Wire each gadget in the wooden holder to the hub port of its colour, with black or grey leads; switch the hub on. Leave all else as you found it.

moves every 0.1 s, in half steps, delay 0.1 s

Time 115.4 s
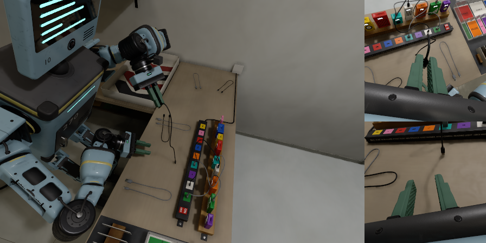C547 R478679359589544509511500401032e433651277 L489610364547575453429500430009e480592461

hold
hold
hold
hold
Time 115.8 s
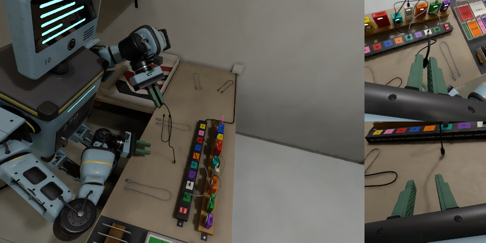C547 R477679359590544509511500401032e433651277 L489610364547575453429500430009e480592461

R516504495500506500500
R537510489498514499500
R557518484499524497500
R572524478497532496500
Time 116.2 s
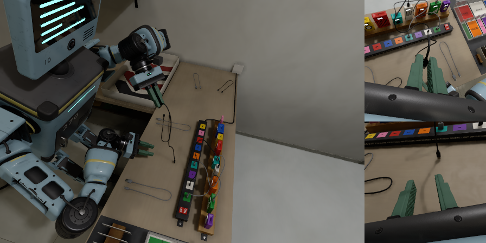C547 R485681357590543500500499400032e435652280 L489610364547575453429500430009e480592461

R578526474496536496500
R577524476497534496500
R565518481499526497500
R553514484499516497500
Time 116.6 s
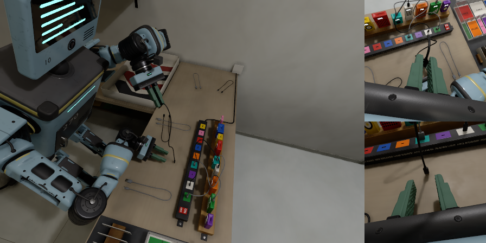C547 R501686352589540477476498403032e438655290 L489610364547575453429500430009e480592461

R542512488 L500500500
R534508490e505490503
R523504494500500500500
R513502496
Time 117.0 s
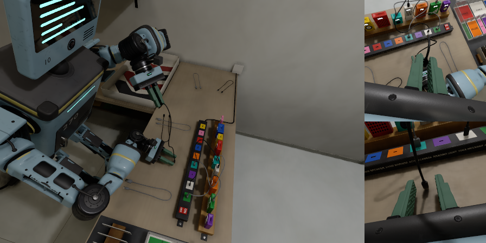C547 R509688350588539474473497404032e439654291 L489609364547575453429500430009e480592461

hold
hold
R500500500500500500468
hold
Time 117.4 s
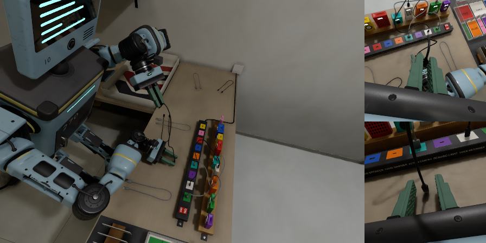C547 R510688350588540474473497404032e439654291 L489610364547575453429500430009e480592461

hold
hold
hold
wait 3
R502490496 L504508502498498499500
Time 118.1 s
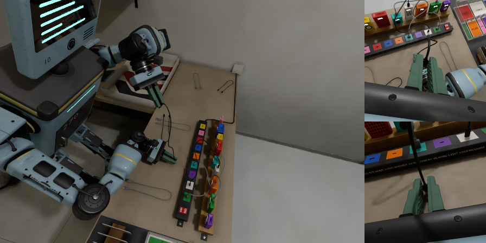C547 R510688350588540474473497404009e439654291 L489610364547575453429500430009e480592461

R505476494 L510516503497494496500
R511456487 L517528506496492494500
R515440483501500503500 L523540507496488491500
R522436478503498504500 L530552508495484488500e504522511
